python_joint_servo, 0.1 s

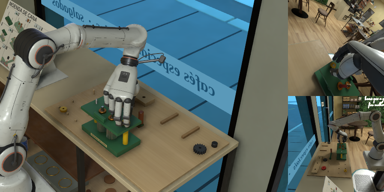R joints 0 19 90 -65 130 103, 509 -83 163, 0 0 -100, -86 -51 0, 36, tips 21 38 177, 33 96 178, 9 95 178, -14 58 92, -30 55 83. Torso joints 506. Base. Camera -379 -1063 1176, 58 58 -57, 73 -68 5
arm.servo_j([-0.002, 0.324, 1.572, -1.140, 2.276, 1.799])
arm.gripper.move(0.036)
arm.move_thumb(0.021, 0.038, 0.177)
arm.move_index(0.033, 0.096, 0.178)
arm.move_middle(0.009, 0.095, 0.178)
arm.move_ring(-0.014, 0.058, 0.092)
arm.move_little(-0.030, 0.055, 0.083)
torso.move(0.506)
base.move(0.000, 0.000, 0.000)

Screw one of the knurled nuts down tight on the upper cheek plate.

arm.servo_j([-0.078, 0.209, 1.726, -1.162, 2.022, 1.659])
arm.move_index(0.033, 0.095, 0.178)
arm.move_ring(-0.014, 0.058, 0.094)
arm.move_little(-0.030, 0.056, 0.084)
